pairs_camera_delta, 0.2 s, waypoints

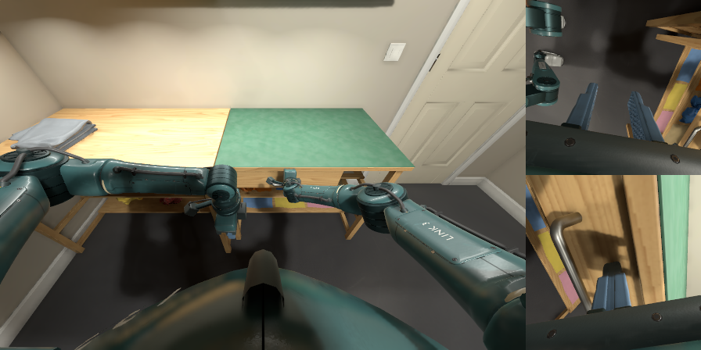R 111 6 832, 1 -27 96, 0 -96 -27, 0. L -90 155 529, -2 67 74, 1 -74 67, 40. Base. Head 0 45. Camera 1316, 0 -71 -71

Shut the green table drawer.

R: position x=+1 y=+0 z=+0 grip=+1 | L: position x=+0 y=+0 z=+1 | base forward=+0 left=+0 turn_left=+0.0 | head pan=+0.1 tilt=+0.0
